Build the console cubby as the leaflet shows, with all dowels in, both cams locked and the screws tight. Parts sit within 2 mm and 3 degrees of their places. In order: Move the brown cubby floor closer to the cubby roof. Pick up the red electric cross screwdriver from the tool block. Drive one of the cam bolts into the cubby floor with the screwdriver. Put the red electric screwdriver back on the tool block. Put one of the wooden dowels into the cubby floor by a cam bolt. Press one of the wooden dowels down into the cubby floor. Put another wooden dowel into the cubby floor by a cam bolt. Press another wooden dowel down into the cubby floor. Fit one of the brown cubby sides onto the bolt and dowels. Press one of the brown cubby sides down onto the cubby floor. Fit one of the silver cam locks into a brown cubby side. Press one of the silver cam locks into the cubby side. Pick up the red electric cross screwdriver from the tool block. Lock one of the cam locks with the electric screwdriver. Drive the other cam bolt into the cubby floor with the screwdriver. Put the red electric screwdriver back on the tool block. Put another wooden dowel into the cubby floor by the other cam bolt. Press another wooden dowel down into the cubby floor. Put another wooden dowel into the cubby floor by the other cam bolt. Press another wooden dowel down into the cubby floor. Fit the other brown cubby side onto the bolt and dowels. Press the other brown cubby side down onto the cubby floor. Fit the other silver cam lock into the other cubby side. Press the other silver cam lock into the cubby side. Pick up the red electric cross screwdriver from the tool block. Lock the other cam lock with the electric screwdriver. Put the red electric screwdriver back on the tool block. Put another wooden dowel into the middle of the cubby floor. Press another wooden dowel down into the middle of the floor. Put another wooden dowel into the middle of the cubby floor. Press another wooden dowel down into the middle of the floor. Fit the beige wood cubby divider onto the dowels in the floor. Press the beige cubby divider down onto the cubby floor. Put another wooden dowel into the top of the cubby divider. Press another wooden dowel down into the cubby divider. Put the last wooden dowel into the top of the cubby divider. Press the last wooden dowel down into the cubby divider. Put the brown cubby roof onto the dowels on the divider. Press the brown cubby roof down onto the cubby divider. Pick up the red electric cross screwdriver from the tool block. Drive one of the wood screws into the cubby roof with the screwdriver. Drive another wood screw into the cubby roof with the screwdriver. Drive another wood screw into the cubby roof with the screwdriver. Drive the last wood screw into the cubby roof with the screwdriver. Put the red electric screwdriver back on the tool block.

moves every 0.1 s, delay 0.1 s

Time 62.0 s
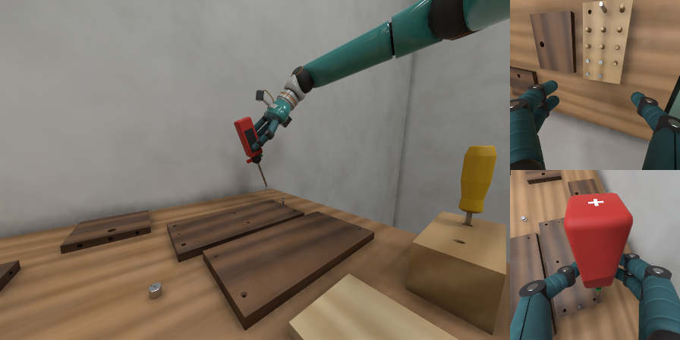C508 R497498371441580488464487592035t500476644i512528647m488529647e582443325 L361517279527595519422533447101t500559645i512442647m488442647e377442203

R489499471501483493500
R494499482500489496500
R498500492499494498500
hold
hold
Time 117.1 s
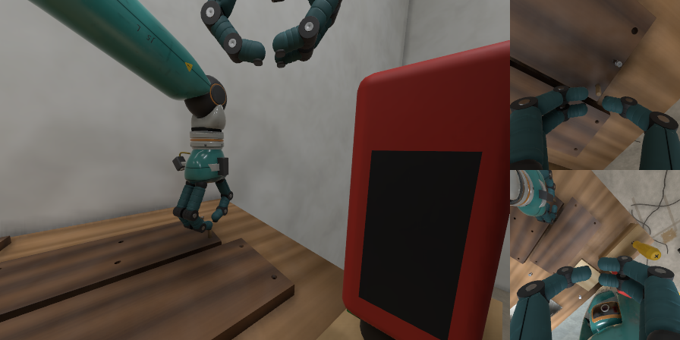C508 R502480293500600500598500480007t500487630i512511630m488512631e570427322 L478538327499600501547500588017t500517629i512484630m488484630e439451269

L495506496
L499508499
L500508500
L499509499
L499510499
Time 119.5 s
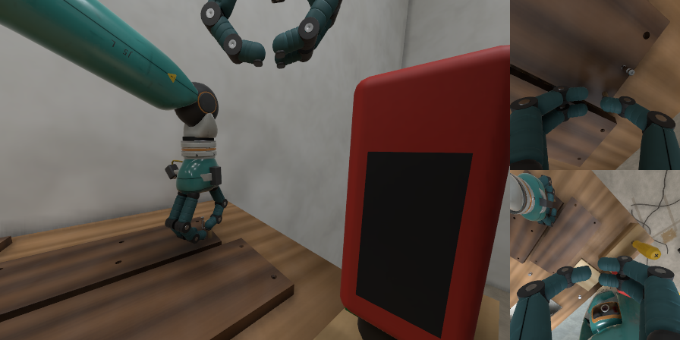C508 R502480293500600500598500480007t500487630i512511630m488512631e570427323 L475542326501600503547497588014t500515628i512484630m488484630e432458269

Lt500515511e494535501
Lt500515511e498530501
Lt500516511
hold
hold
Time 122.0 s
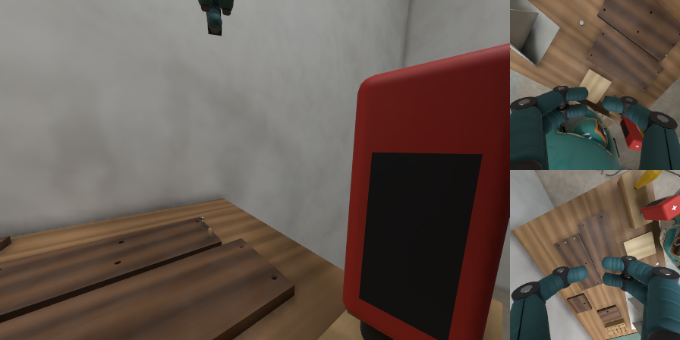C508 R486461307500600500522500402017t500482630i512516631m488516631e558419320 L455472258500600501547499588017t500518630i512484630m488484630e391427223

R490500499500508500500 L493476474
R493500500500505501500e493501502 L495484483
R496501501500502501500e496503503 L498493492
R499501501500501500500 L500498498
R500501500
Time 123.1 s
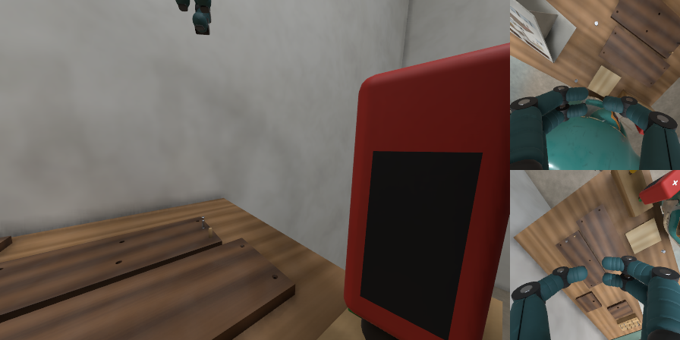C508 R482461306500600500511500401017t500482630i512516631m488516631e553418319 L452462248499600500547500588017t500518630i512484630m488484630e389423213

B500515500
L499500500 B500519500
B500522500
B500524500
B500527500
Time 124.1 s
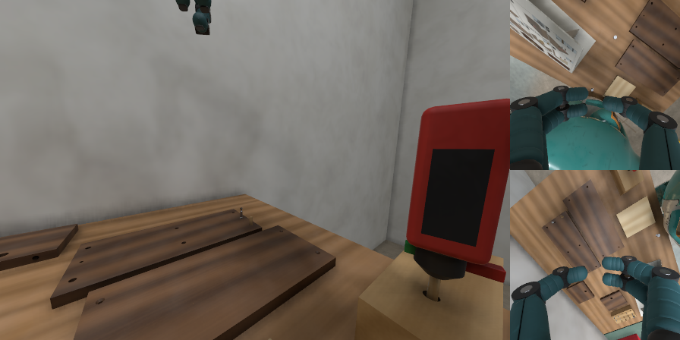C508 R482461306500600500511500401017t500482630i512516631m488516631e553418319 L452462248499600500547500588017t500518630i512484630m488484630e389423213

B500537500
B499538500
B499539500
B500539500
B500538500
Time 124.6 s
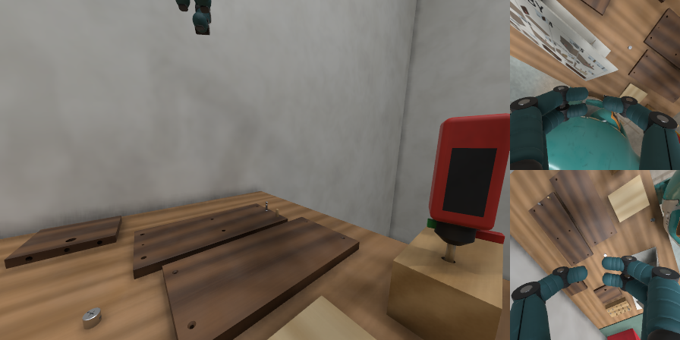C508 R482461306500600500511500401017t500482630i512516631m488516631e553418319 L452462248499600500547500588017t500518630i512484630m488484630e389423213

B500537500
B500536500
B500535500
B500534500
B500533500
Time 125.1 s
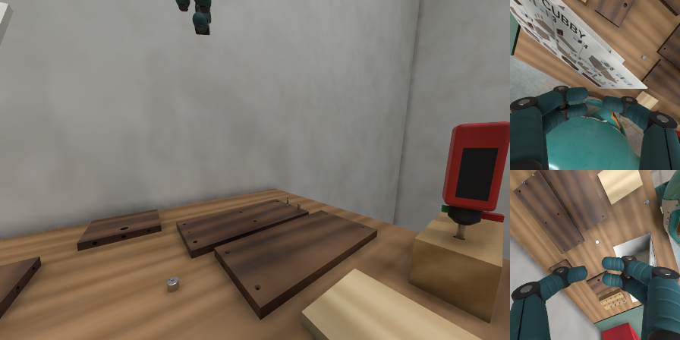C508 R482461306500600500511500401017t500482630i512516631m488516631e553418319 L452462248500600500547500588017t500518630i512484630m488484630e389423213

B500530500
B500527500
B500525500
B500522500
B500519500
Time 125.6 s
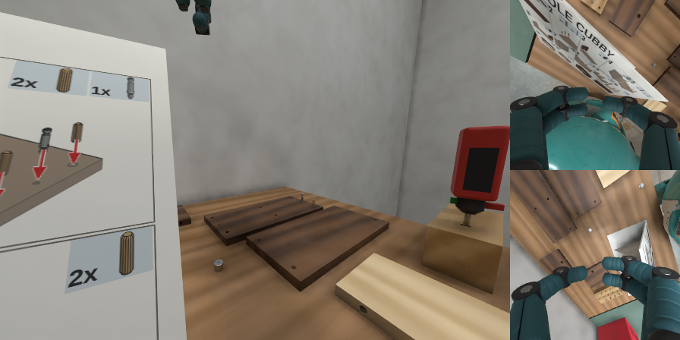C508 R482461306500600500511500401017t500482630i512516631m488516631e553418319 L452462248500600500547500588017t500518630i512484630m488484630e389423213

B500516500
B500513500
B500510500
B500506500
hold
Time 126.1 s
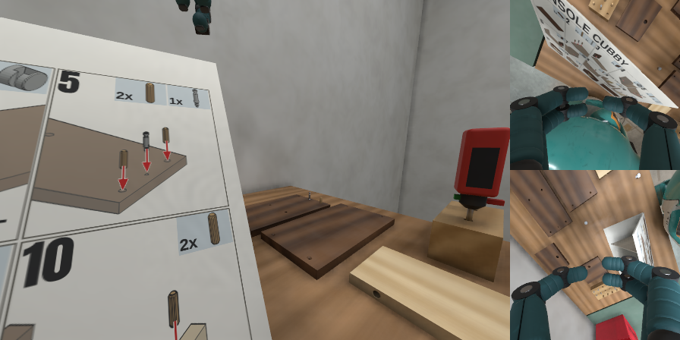C508 R482461306500600500511500401017t500482630i512516631m488516631e553418319 L452462248500600500547500588017t500518630i512484630m488484630e389423213

hold
hold
hold
hold
hold
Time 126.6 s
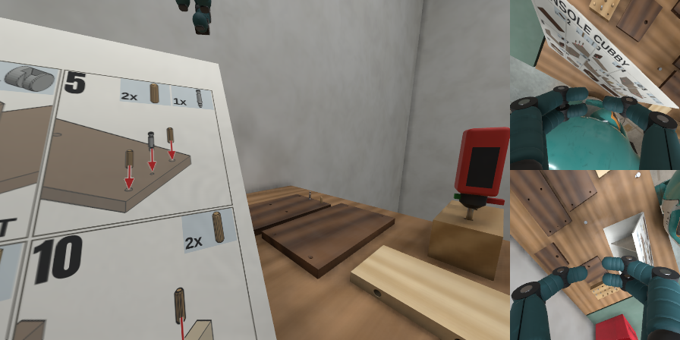C508 R482461306500600500511500401017t500482630i512516631m488516631e553418319 L452462248500600500547500588017t500518630i512484630m488484630e389423213

hold
R495500500500504500500
R488501499500508500500
R478502498500515500500
R469504497501522500500
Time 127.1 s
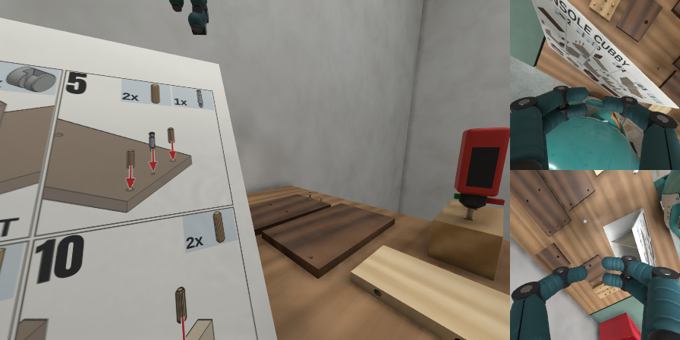C508 R479461306500600500505500400017t500482630i512516631m488516631e551417319 L452462248499600500547500588017t500518630i512484630m488484630e389423213

R463507495501527500500e464499496
R459510494500530500500
R459515493500531501500
R461518493501531501500
R463520492501531501500e466500488
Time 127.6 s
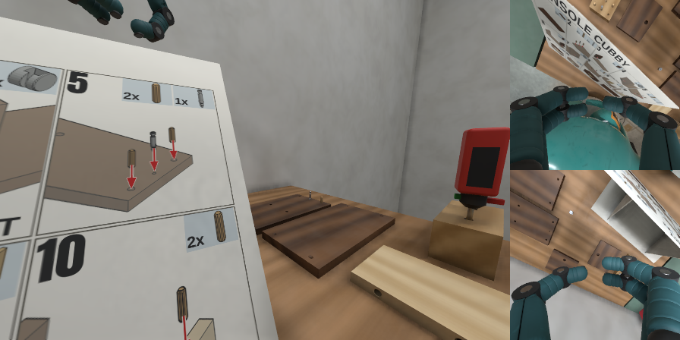C508 R459466304501600500456500410017t500482630i512516631m488516631e532416316 L452462248499600500547500588017t500518630i512484630m488484630e389423213

R464523491501531501500e467502487
R466526491500531501500e468504487
R468529491500531501500e470507488
R470530491501531501500e471508487
R472532490501531500500e471510487
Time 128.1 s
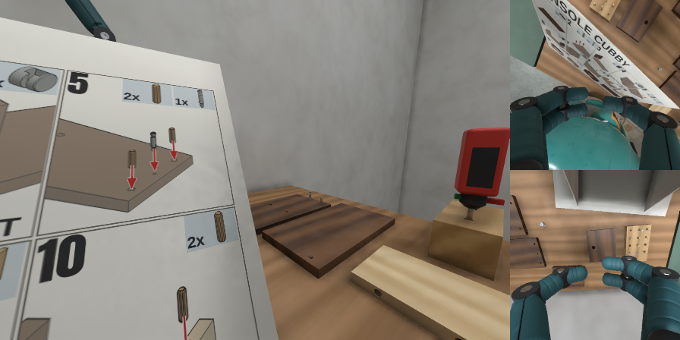C508 R440479299500600500413500450017t500482630i512516631m488516631e513418309 L452462248499600500547500588017t500518630i512484630m488484630e389423213

R474533490500530501500e473510487
R475534489500530501500
R477537489501531501500
R478536489501531501500
R480537490500531501500e476517486
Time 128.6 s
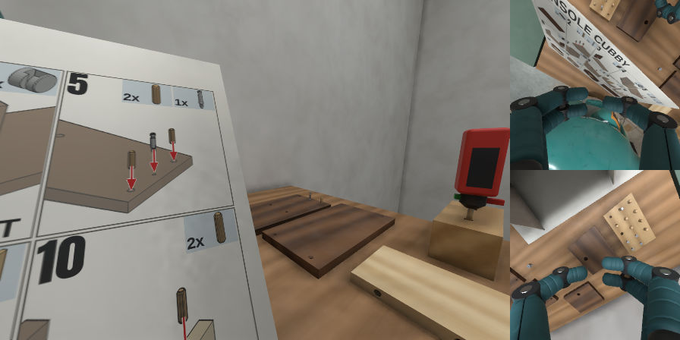C508 R425498294501600500400501507017t500482630i512516631m488516631e497425302 L452463248499600500547500588017t500518630i512484630m488484630e389423213

R481538490500531501500e477518485
R482538489501531501500e480522489
R483537489501529501500e481526492
R486534491500525500500
R491530494500519500500
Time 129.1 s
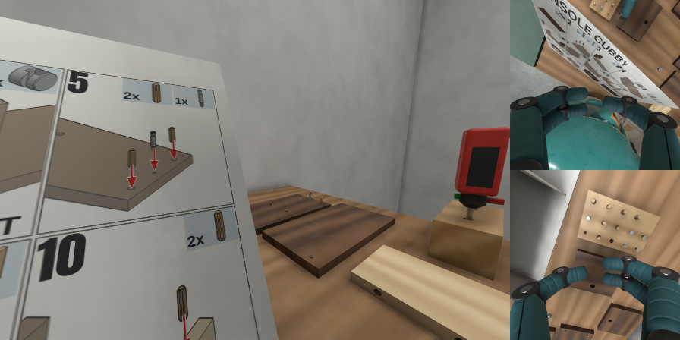C508 R414519288500600500421500561017t500482630i512516631m488516631e485437295 L452462248499600500547500588017t500518630i512484630m488484630e389423213

R495524496500510501500
R499517498500503501500
R500509500
hold
hold
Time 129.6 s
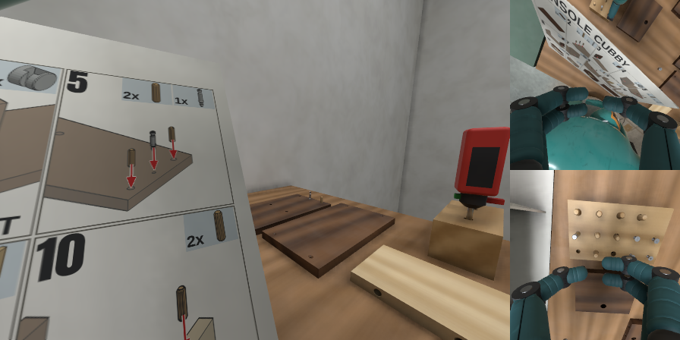C508 R412530286500600500433500574017t500482630i512516631m488516631e481445293 L452462248499600500547500588017t500518630i512484630m488484630e389423213

hold
R500504500
R500509500
R501513500
R500515500
R500515500e497506498
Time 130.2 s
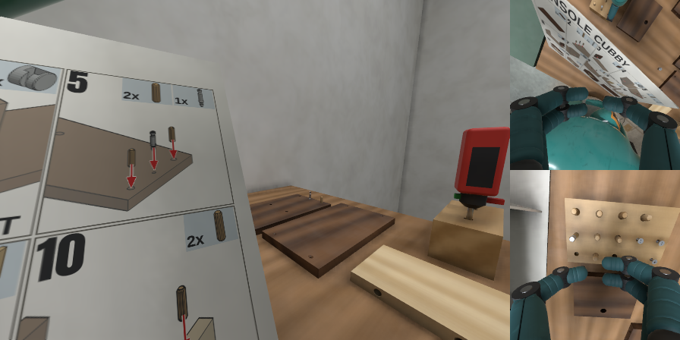C508 R412534286500600500433500574017t500482630i512516631m488516631e480447294 L452462248500600500547500588017t500518630i512484630m488484630e389423213

R500513500
R500509500
R500507500
R500503500
hold
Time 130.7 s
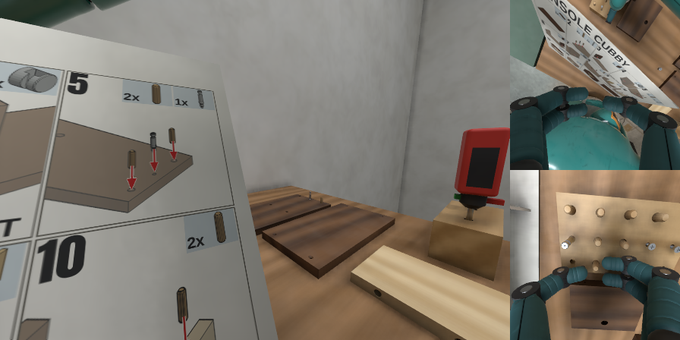C508 R412540286500600500433500574017t500482630i512516631m488516631e479451293 L452462248500600500547500588017t500518630i512484630m488484630e389423213

hold
hold
Rt500507500i500494500m500495500
hold
Ri500494500m500495500
Rt500501499i500499499m500498499
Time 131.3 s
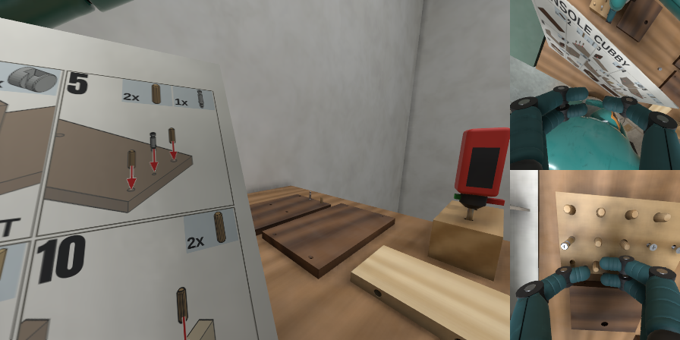C508 R412540286500600500433500574008t500487630i512513631m488513631e479451293 L452462248500600500547500588017t500518630i512484630m488484630e389423213

Rt500502498i500498498m500497498
Rt500499499i500499499m500499499
Rt500500499i500497499m500498499
Rt500502499i500496499m500497499
hold
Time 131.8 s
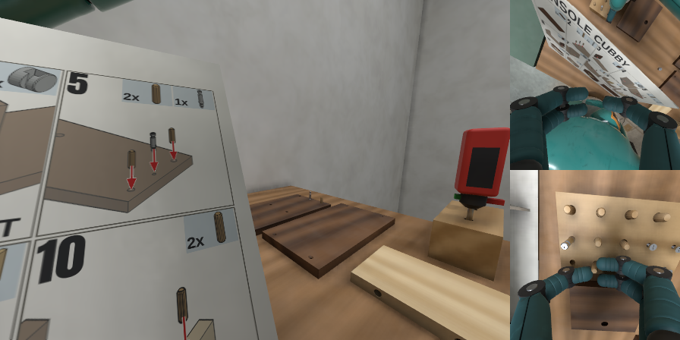C508 R412540286500600500433500574004t500488628i512510630m488510630e479451293 L452462248500600500547500588017t500518630i512484630m488484630e389423213

Rt500503499
R500498500i500496498m500498500
R500494500m500499500
R500489500
R500487500t500501500i500496499
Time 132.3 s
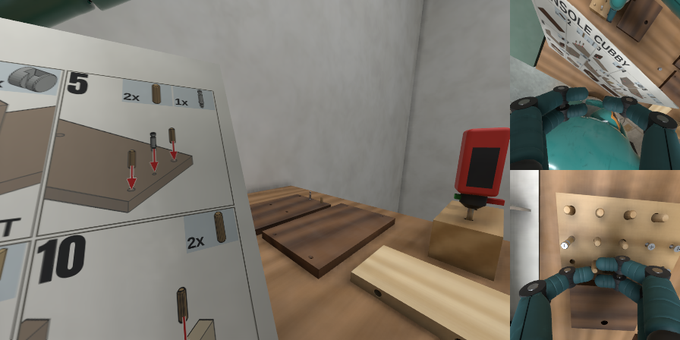C508 R412539286500600500433500574001t500490628i512509630m488507629e479450293 L452462248500600500547500588017t500518630i512484630m488484630e389423213

R500486500i500497499m500501501
R500485500t500500501
R500488500
Ri500498499m500501501
R500499500
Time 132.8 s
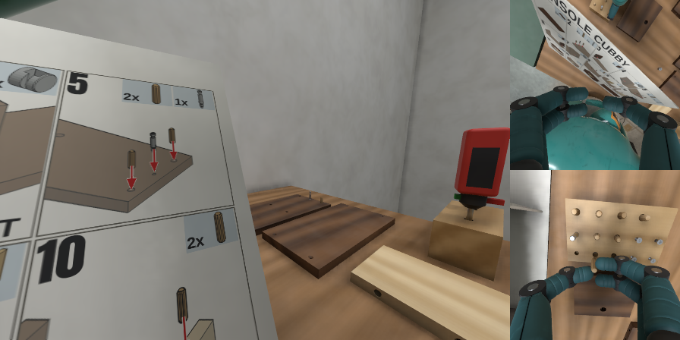C508 R412532286500600500433500574001t500489629i512509631m488507630e481446294 L452462248500600500547500588017t500518630i512484630m488484630e389423213

hold
Ri500499499m500501500
R501497502
R504492504
R511488512t500500499e509485507
R521488523
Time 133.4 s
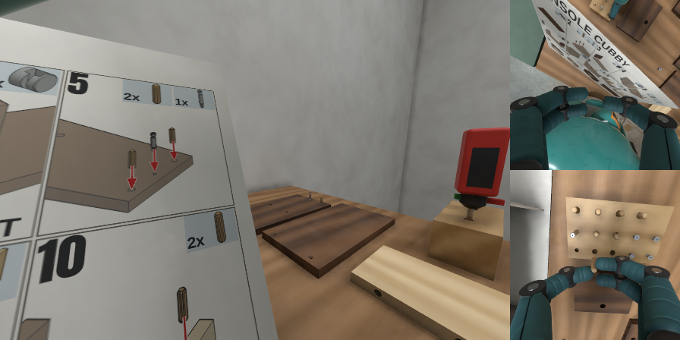C508 R413530287500600500433500574002t500489629i512509631m488509630e482444294 L452462248500600500547500588017t500518630i512484630m488484630e389423213

R530488533i500499500
R537491540500499500500
R539494542500495499500e535484529
R539496543500488499500e534490528
R537497540500484499500e536494527
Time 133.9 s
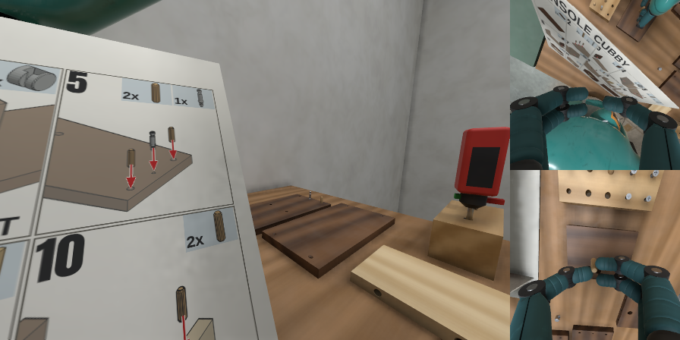C508 R429525305500600500430500572002t500489629i512509631m488509630e496434308 L452462248500600500547500588017t500518630i512484630m488484630e389423213

R535499537500484499500e533498524
R527499529500487500500e527499518
R518500519500491500500i500499499e517500511
R510500510500495499500
R503500504
